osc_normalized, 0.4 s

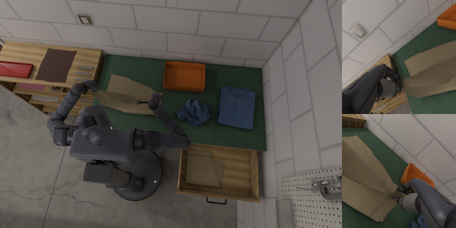R 445 -190 954, 0 0 -100, 100 0 0, 0, tips 15 53 121, 20 69 126, 5 68 125, -13 63 121, -27 65 109. L 463 230 1053, -4 0 -100, -100 0 4, 0, tips 17 -53 121, 22 -66 125, 4 -62 125, -13 -61 121, -28 -63 109. Base. Camera -186 -345 2361, 36 2 -93, 6 -100 0

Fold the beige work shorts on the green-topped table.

[0.000, 0.000, 0.000, 0.000, 0.000, 0.000, 1.00, 0.000, 0.000, 0.000, 0.000, 0.000, 0.000, 0.000, 0.000, 0.000, 0.000, 0.000, 0.000, 0.000, 0.000, 0.000, 0.000, 0.000, 0.000, 0.000, 0.000, 0.000, 1.00, 0.000, 0.000, 0.000, 0.000, 0.000, 0.000, 0.000, 0.000, 0.000, 0.000, 0.000, 0.000, 0.000, 0.000, 0.000, 0.000, 0.000, 0.000]
